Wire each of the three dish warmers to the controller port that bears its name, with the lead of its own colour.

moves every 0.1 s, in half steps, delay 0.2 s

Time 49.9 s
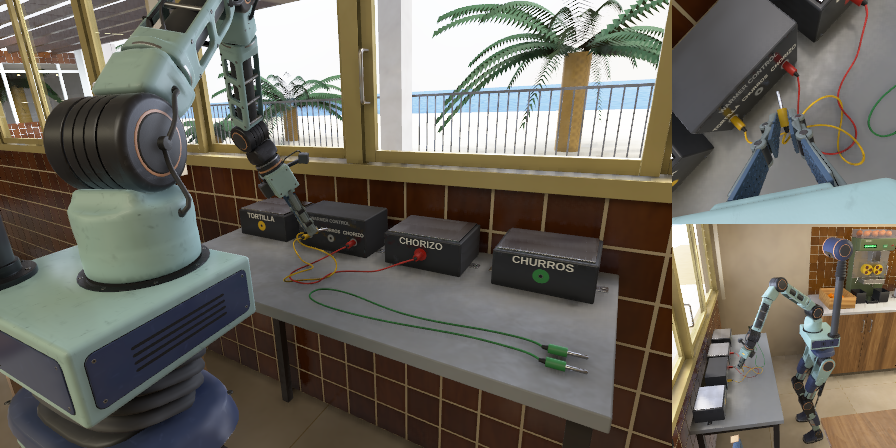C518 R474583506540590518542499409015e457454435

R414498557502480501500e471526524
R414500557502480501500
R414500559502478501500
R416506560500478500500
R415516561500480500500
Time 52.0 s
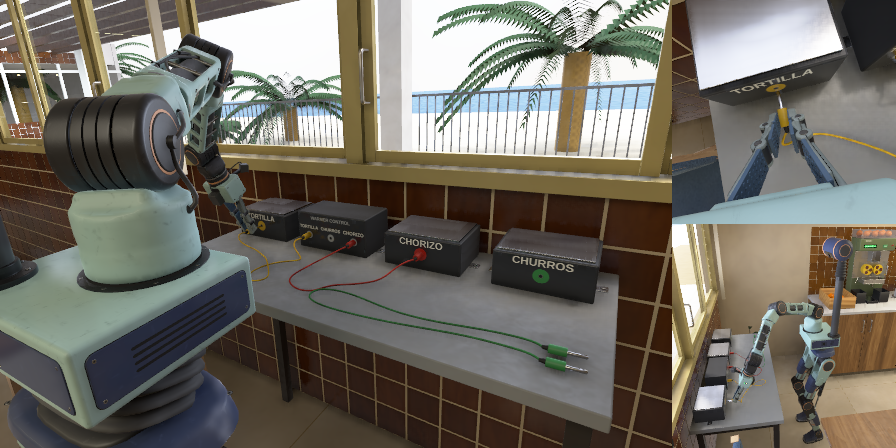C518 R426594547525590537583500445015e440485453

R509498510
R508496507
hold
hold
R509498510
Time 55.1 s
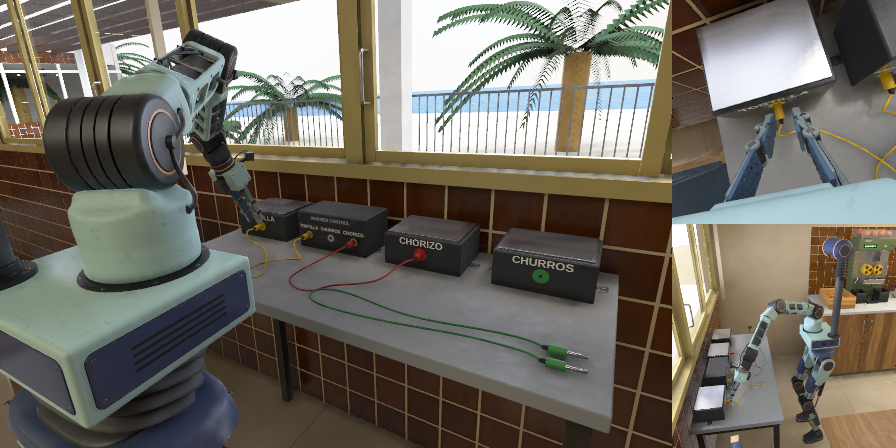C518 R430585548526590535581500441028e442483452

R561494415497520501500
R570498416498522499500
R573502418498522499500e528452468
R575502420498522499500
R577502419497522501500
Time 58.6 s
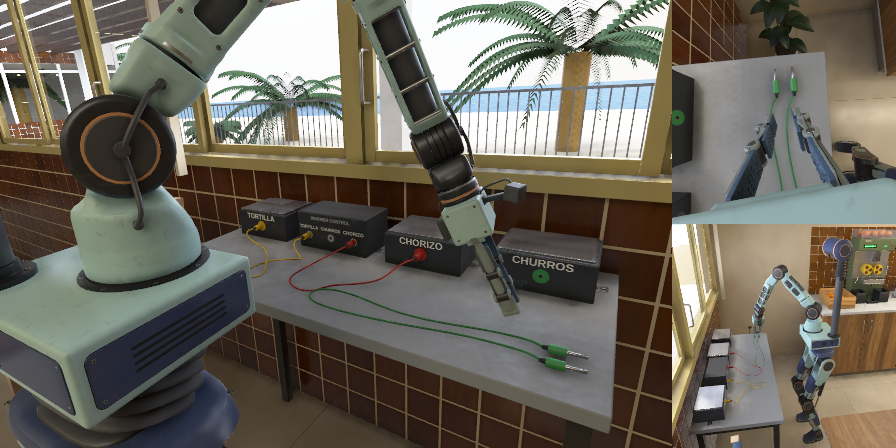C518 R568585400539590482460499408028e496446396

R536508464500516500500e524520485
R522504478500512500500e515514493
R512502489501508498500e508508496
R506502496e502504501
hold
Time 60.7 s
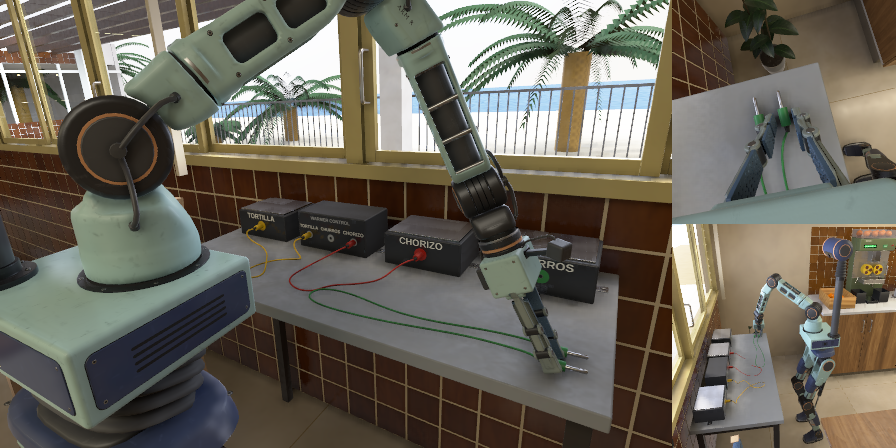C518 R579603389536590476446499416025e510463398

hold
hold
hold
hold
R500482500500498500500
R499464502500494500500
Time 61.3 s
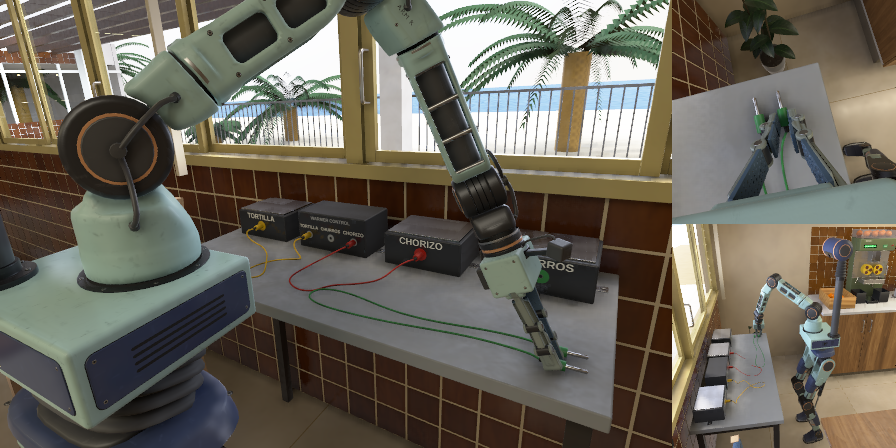C518 R579603389536590476446500416015e510463398

R499450508500484500500
R504448514499474502500
R506460525499466502500e487466466
R508474532500462500500e492478474
R510490537500460500500
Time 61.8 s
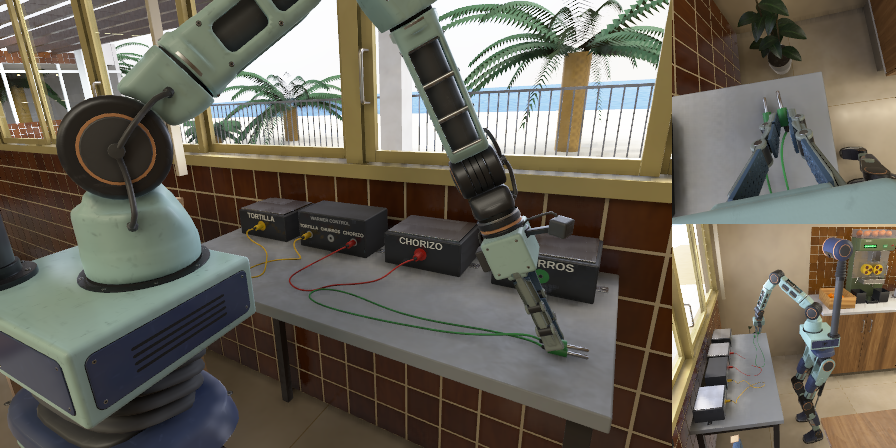C518 R579593391539590481456499410015e507455393

R513496543500460500500
R512500544500460500500
R512500544500462500500
R512500544502462501500
R513500543502462501500
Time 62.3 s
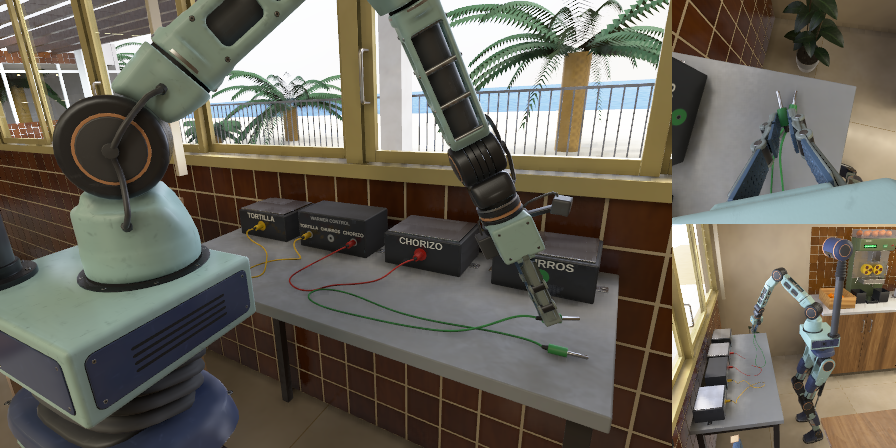C518 R582590403543590497496499400015e507453387

R513500543500460500500
R513502543500460500500
R513502543502462501500
R515502543502462501500
R516506544501460498500
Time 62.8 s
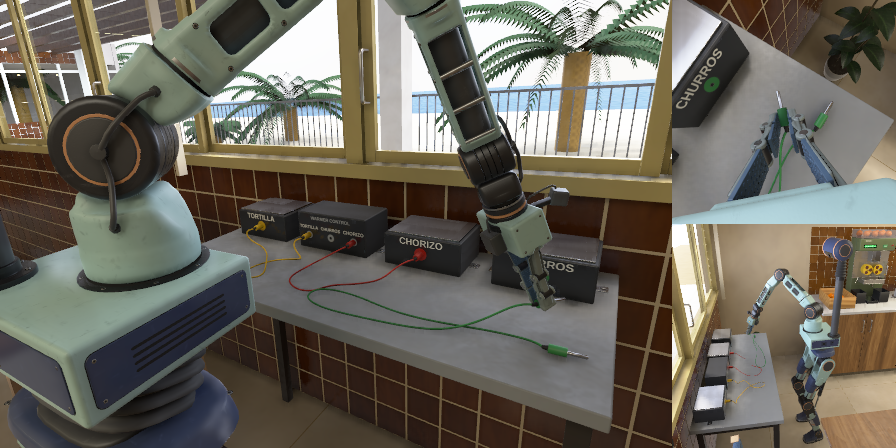C518 R585590413541590511528499404015e511456377

R517512548501460498500
R519514549502460501500
R521514548502460501500
R520512539503460499500
R517510531501462498500
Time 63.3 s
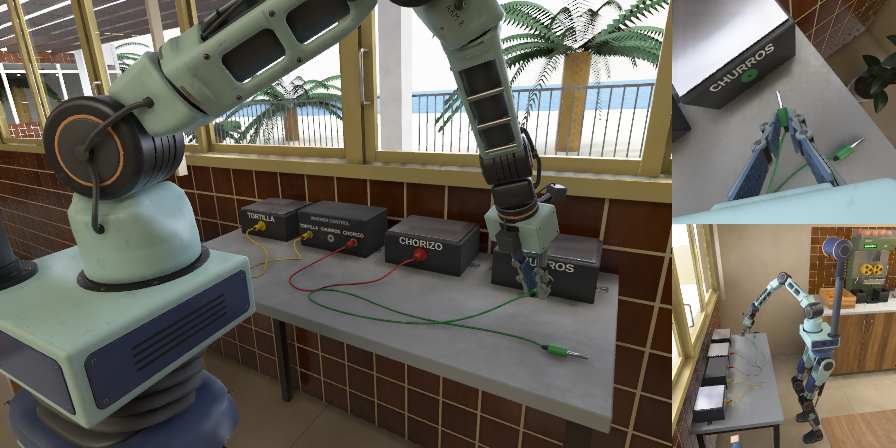C518 R590592427533591527564500423015e522473358

R512508519501470498500
R507506509500478500500
hold
hold
R499500502
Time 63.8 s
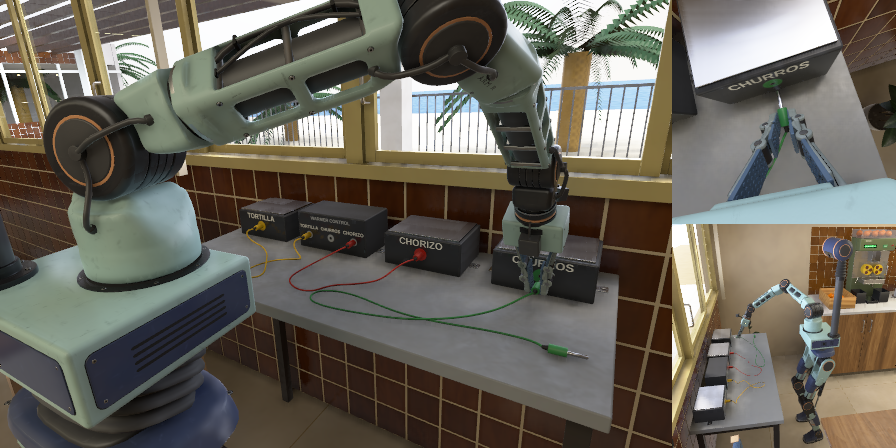C518 R593594434525590536582500443015e526485352

hold
hold
R502498505e502506501
R506496513e501504504
R508496513501502498500e503504510
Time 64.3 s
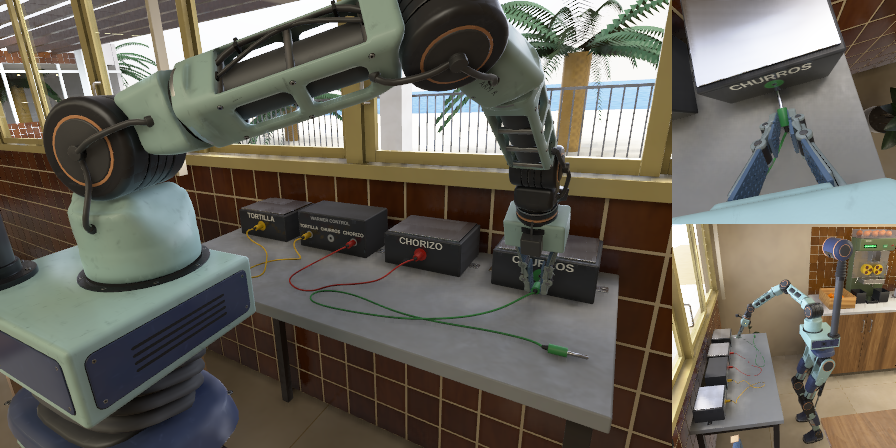C518 R593594434524590536582500443015e526486352

R508498513e503506510
R506498513e503506510
R507498511e503504510
R506496506e502502505
Re501500503
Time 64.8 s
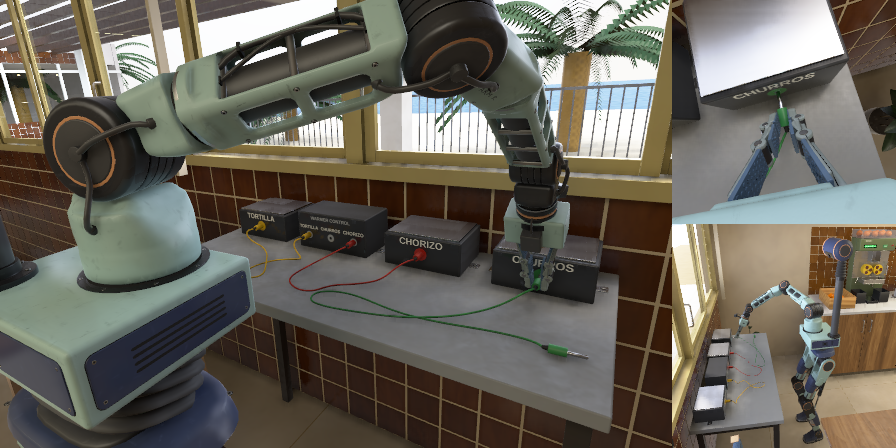C518 R595593437525590536582500443015e527487355

hold
hold
R507498509
R513500517503500499500
R517500525
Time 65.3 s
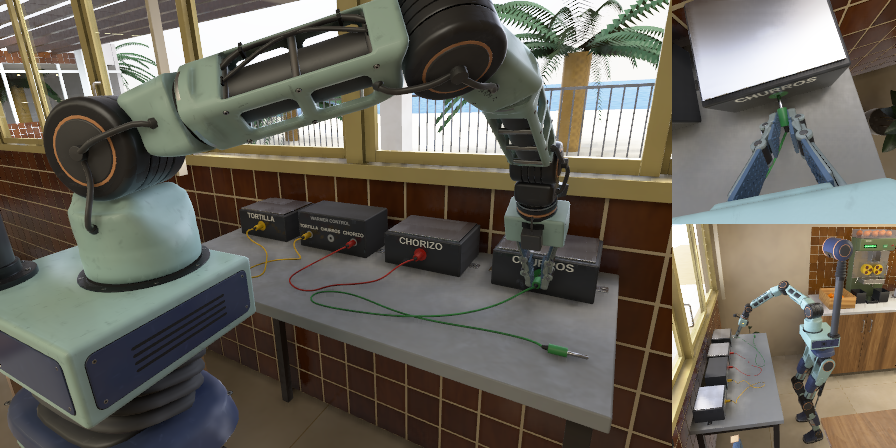C518 R595593438525590535582500443015e527488356

R520498533505500498500
R519496532506500496500
R519494536
R520492534506500494500
R515492529
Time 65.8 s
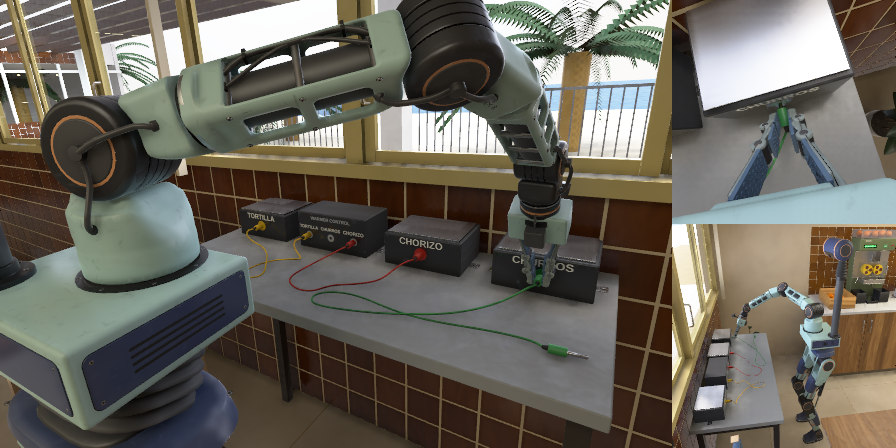C518 R597593441524590536582501443015e528491358

hold
hold
R507496511503502497500
R503500499500502500500
R501500496
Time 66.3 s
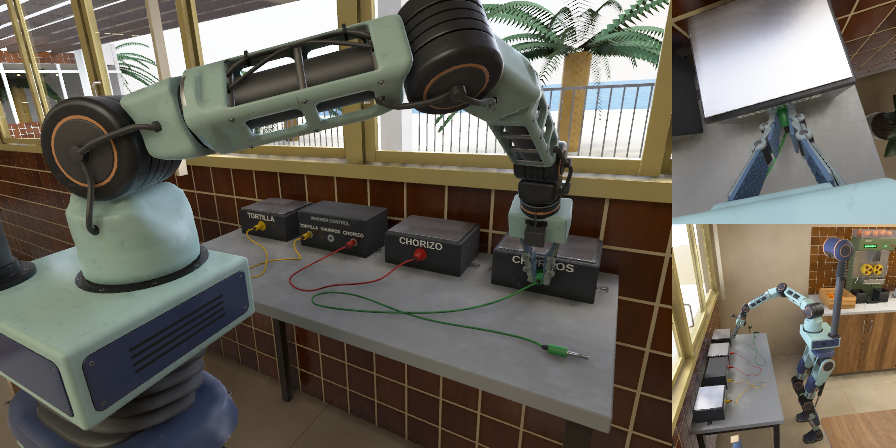C518 R598594443525590536582500443015e528491360

hold
hold
R501500498498500499513
hold
hold
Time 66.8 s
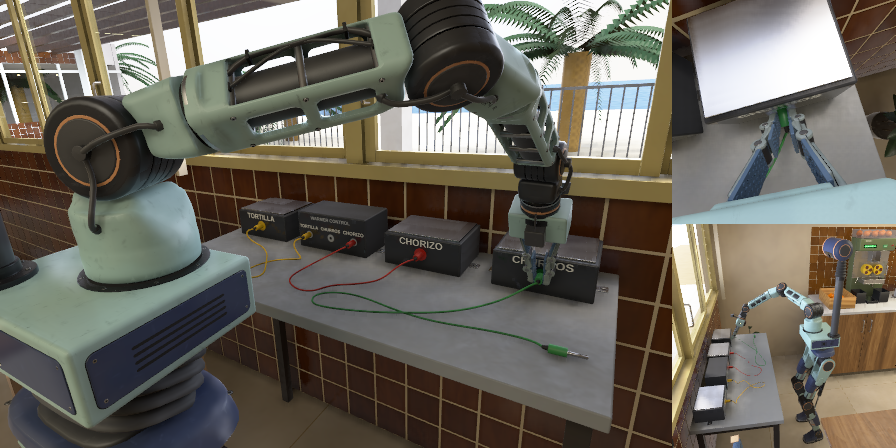C518 R598594443524590536582500443015e528491359

R497502501
R496494499
R496478494500502500500
R491460484500508500500
R484452473500520500500
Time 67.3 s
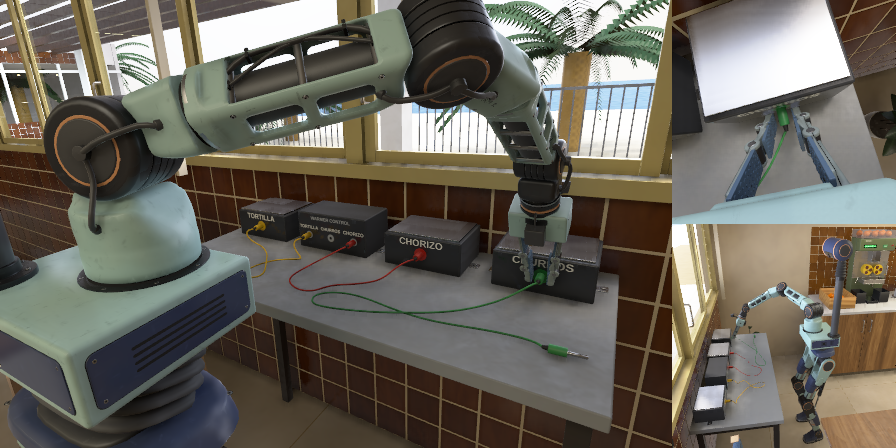C518 R598592442525590535582500443028e527489359

R479456463499530502500e474428489
R477468456501536503500
R479484450499538502500
R481494451499538502500
R484498456500538500500
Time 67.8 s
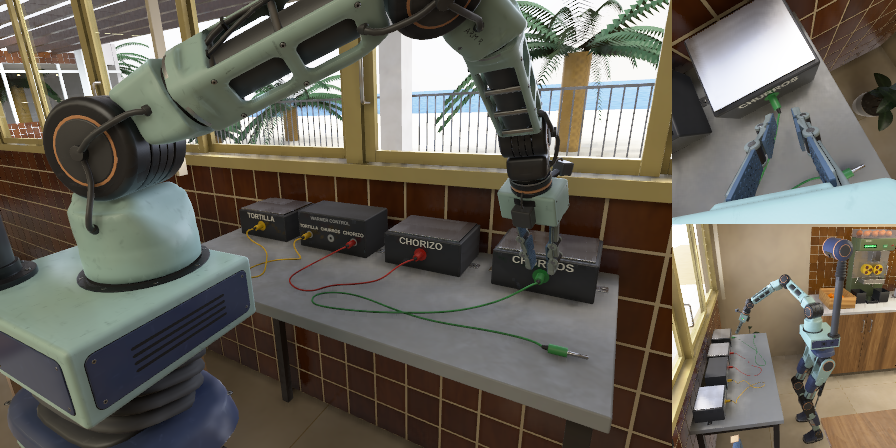C518 R594582432532590529566500425028e522474357

R487500457500540500500
R489500460499540502500
R489500460499540502500
R489500460497540501500e482474534
R489498460497540501500e483480530
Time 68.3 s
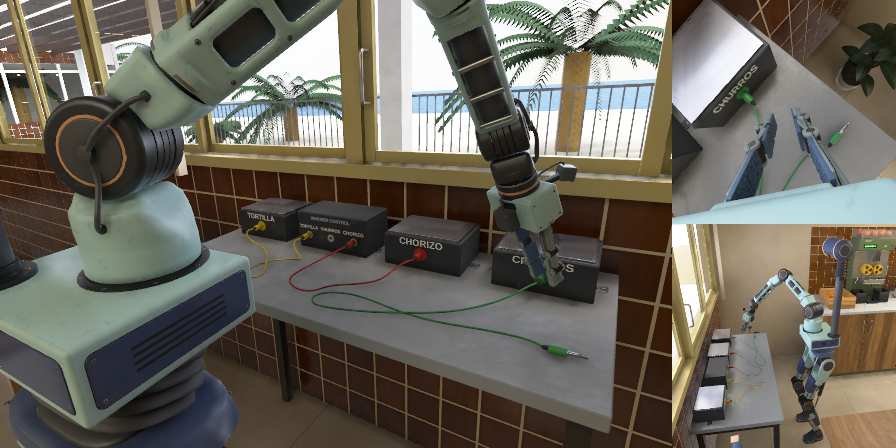C518 R590582421540590515535501406028e515459366

R489500458499540502500
R489502460500538500500
R490506461500538500500
R490510461499540502500
R489516460499540502500
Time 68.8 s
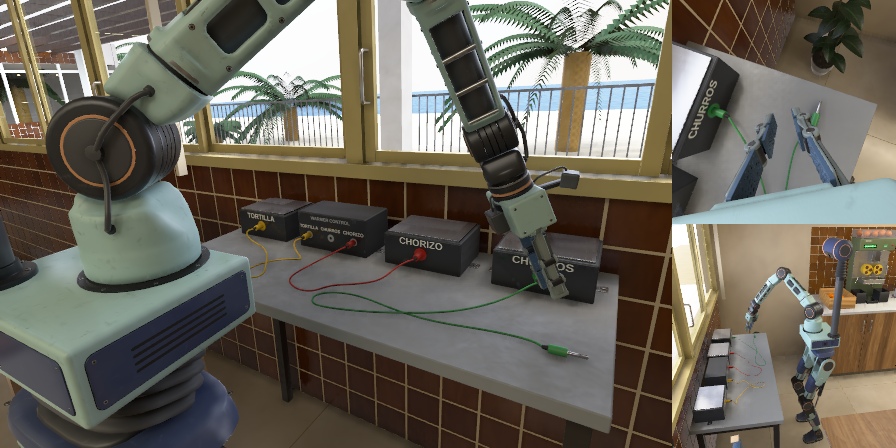C518 R587582408542591498495500400028e509453376

R490520463498538499500
R492518468498538499500e507512517
R494514475499540502500e511516512
R496510480499534502500e509514512
R498508489500526500500
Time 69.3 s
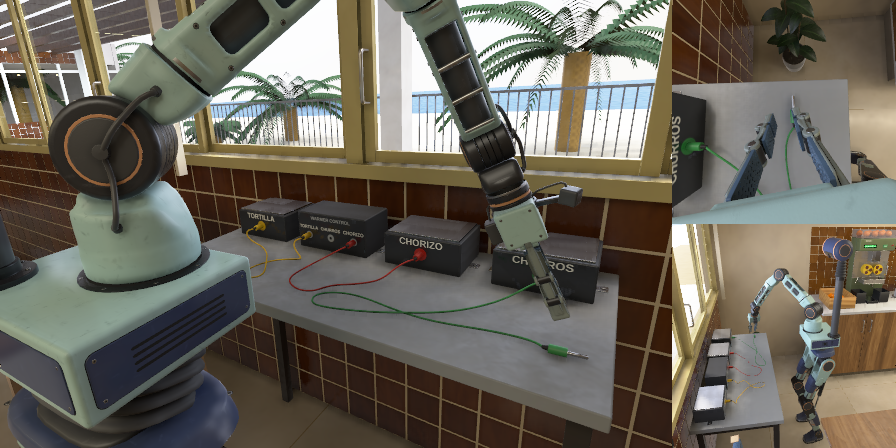C518 R584586400539591484463500407028e510454381

R498504495500516500500
R501500498
hold
hold
R500512500
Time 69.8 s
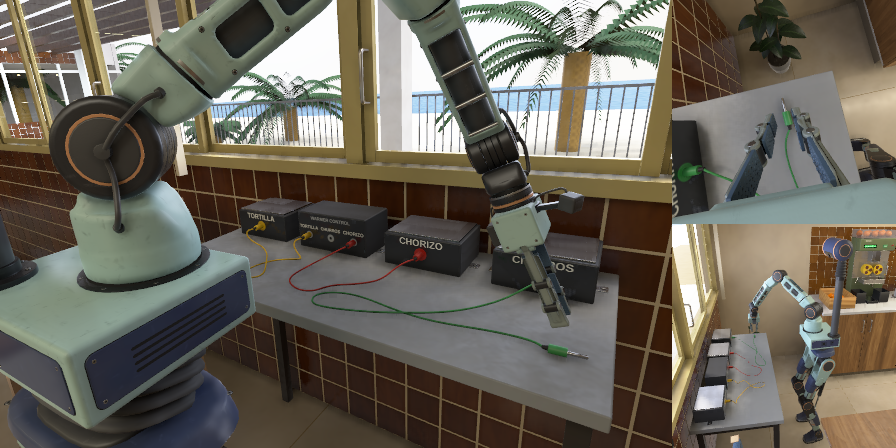C518 R584588397535591478447499415028e511457383

R500526500
R500542500
R499550502
R499548502
R500538500
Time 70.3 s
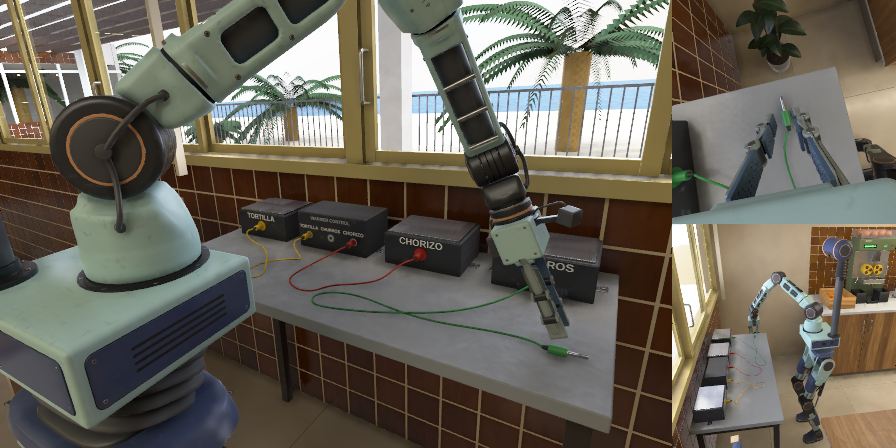C518 R584594397535591478447499415028e513460385

R500526500
R500516500
R500508500
hold
hold
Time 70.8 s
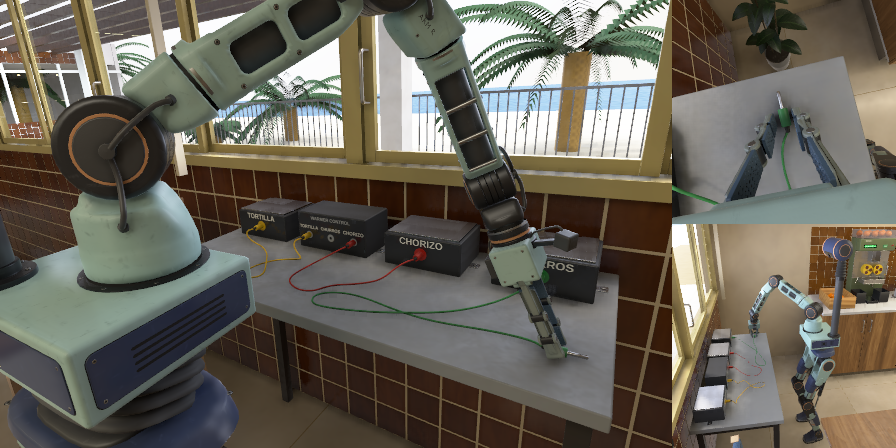C518 R584602397535591478448499415028e516466389

R500500500500500500472
hold
hold
hold
hold
hold
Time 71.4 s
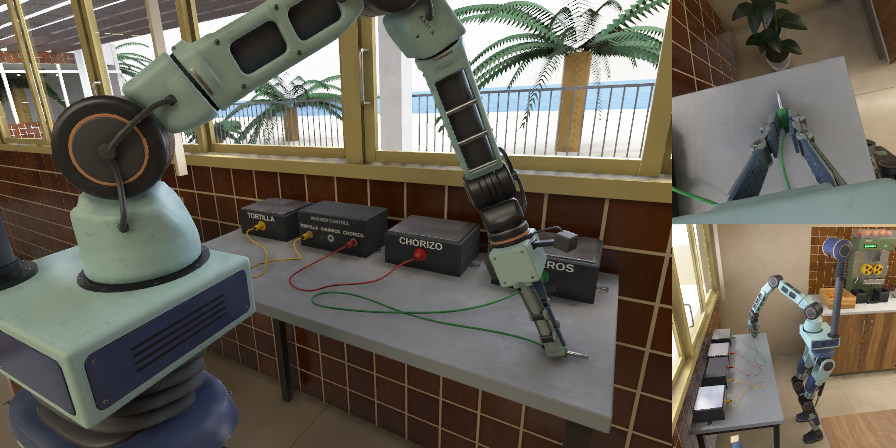C518 R584603397535591478448499415015e516466389

hold
hold
R497480501e496486488
R494458504500498500500e487470483
R485436512500490500500e472450482
R474426525500480500500e461438484
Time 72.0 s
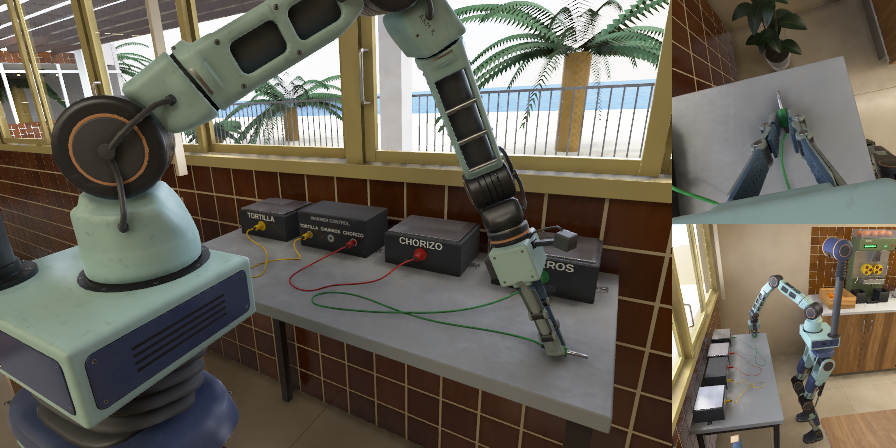C518 R584601398535591478448499415014e515465388

R457432544500476500500e455440495
R442450556499476502500e456450506
R435472566497474501500e459462520
R431488571499474502500
R427496576500474500500
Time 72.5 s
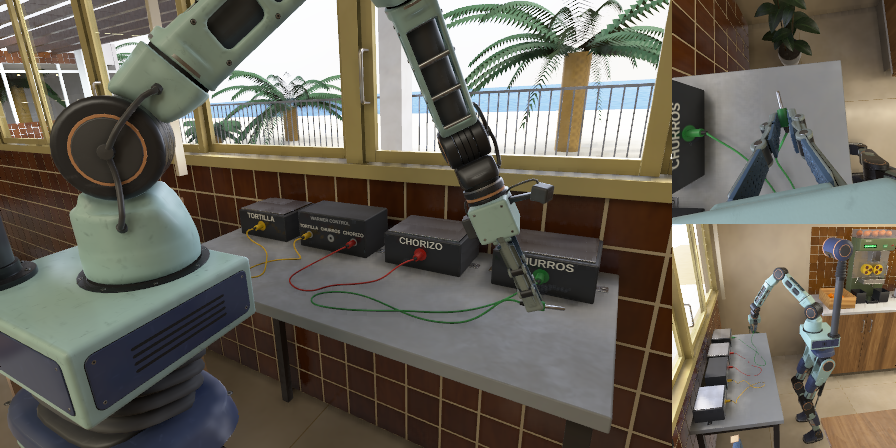C518 R575584406539591484463500407014e505450386

R427500574500474500500
R426502572499474502500e473486529
R426502574501474503500e474488525
R428500572499474502500e474490527
R427500574500472500500e473492529
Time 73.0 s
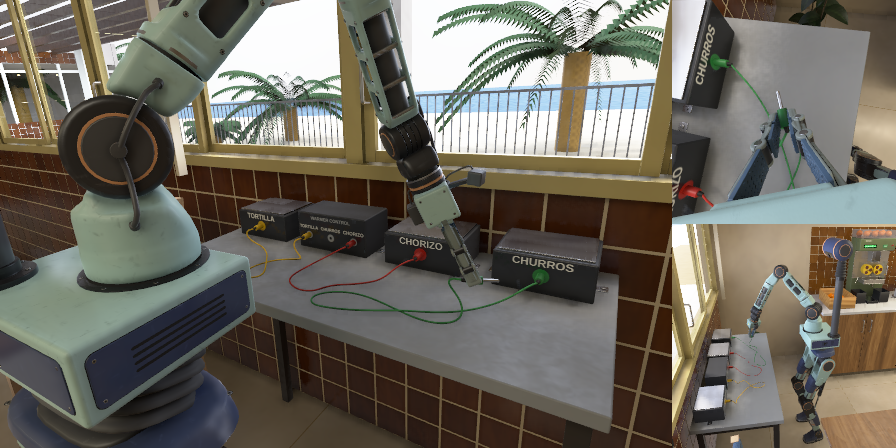C518 R553583428541591495490499401014e494444397

R427500574500474500500e474494527
R427502574501474503500
R427502574501474503500
R426500574500474500500
R427500574500472500500
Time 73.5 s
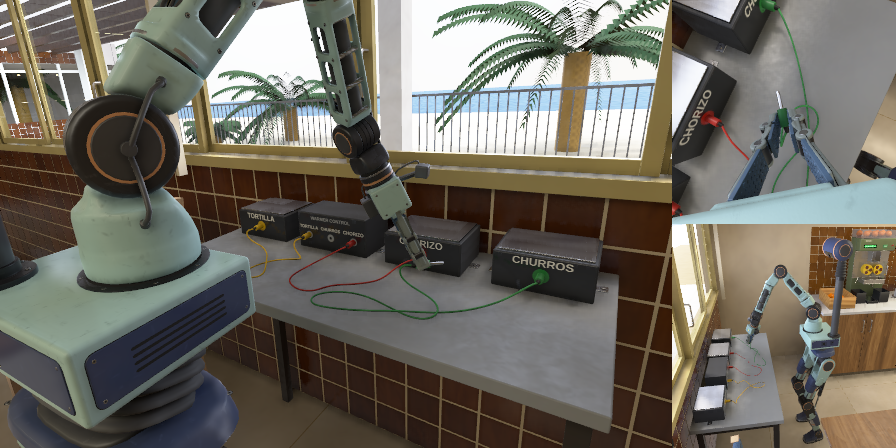C518 R535583446541591504512499401014e488442403

R427500574502472501500
R430500573502474501500e487506525
R427500574499474502500e489510526
R429500575499474502500e486512527
R428500572502474501500e484512528
